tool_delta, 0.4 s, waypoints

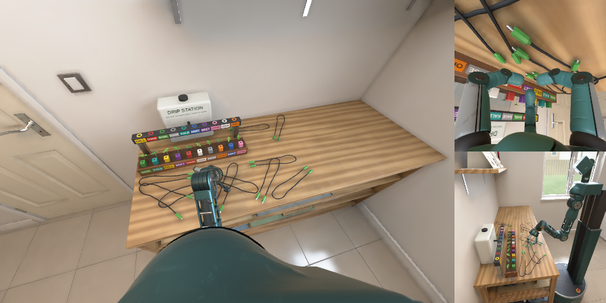R -116 647 366, -41 83 38, -83 -17 -53, 25, tips 0 -20 137, 18 10 136, -18 10 137. Base. Camera 708, 0 77 64, 100 0 0

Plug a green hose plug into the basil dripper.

R498500514501542450500t500500500i500500500m500500500 B500500500
